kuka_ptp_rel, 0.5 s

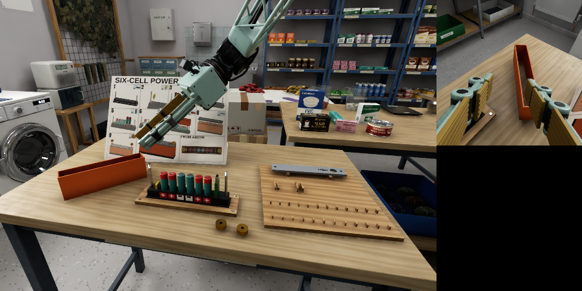R joints 53 69 61 59 69 -120, 845 -643 142, 63 50 -60, 59 -80 -6, 58. Torso joints 223. Base. Camera 552 -119 363, 17 -90 -40, -98 -19 1

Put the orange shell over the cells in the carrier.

PTP_REL {A1 -4.13, A2 8.35, A3 -20.22, A4 -9.42, A5 5.42, A6 8.14}
